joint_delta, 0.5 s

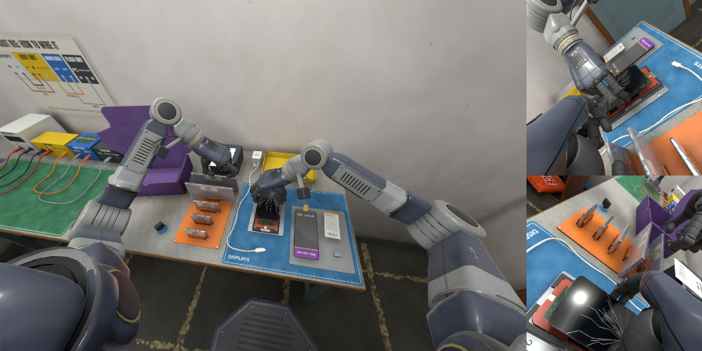R joints 23 69 -78 86 88 -68 -33, 450 43 56, 0 1 -100, 0 100 1, 70, tips 15 5 124, 23 90 126, 6 90 125, -10 42 56, -22 41 51. L joints 48 64 -53 85 92 -103 -57, 470 205 124, 0 0 -100, 0 100 0, 24, tips 16 -20 106, 16 -74 108, 6 -44 74, -10 -40 66, -22 -39 60. Torso joints 514. Base. Camera 112 13 554, 66 10 -74, 15 -99 0

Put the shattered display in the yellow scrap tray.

R529527495530440530659485t500517500i499492500m500490499r500500500l500500500 L500499499500499501499500t500500500i500501499m500500500r500500501l501500500 T501 B500500500
